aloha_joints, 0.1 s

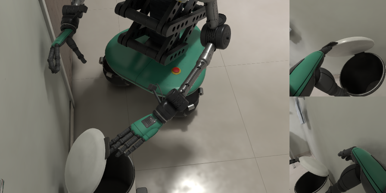R joints 3 21 -14 128 18 -25 45, 529 -73 601, 40 71 -59, 91 -24 33, 96, tips 15 -12 123, 21 106 124, 4 106 125, -13 107 122, -28 104 102. L joints 20 18 5 98 54 -37 -41, 622 262 485, 40 -15 -90, -85 32 -43, 96, tips 15 12 123, 26 -141 100, 4 -152 104, -17 -136 107, -33 -115 94. Torso joints 36. Camera 1075 624 1559, -49 -33 -81, -56 83 0
[0.351, 0.314, 0.093, 1.703, 0.940, -0.651, -0.714, 1.00, 0.015, 0.012, 0.123, 0.026, -0.141, 0.100, 0.004, -0.152, 0.104, -0.017, -0.136, 0.107, -0.033, -0.115, 0.094, 0.057, 0.363, -0.236, 2.231, 0.321, -0.434, 0.784, 1.00, 0.015, -0.012, 0.123, 0.021, 0.106, 0.124, 0.004, 0.106, 0.125, -0.013, 0.107, 0.122, -0.028, 0.104, 0.102, 0.036]

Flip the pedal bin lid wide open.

[0.457, 0.249, 0.051, 1.710, 0.787, -0.712, -0.608, 1.00, 0.015, 0.012, 0.123, 0.026, -0.145, 0.095, 0.004, -0.155, 0.100, -0.017, -0.136, 0.107, -0.033, -0.115, 0.094, 0.057, 0.364, -0.236, 2.231, 0.321, -0.434, 0.784, 1.00, 0.015, -0.012, 0.123, 0.021, 0.106, 0.124, 0.004, 0.106, 0.125, -0.013, 0.107, 0.122, -0.028, 0.104, 0.102, 0.036]
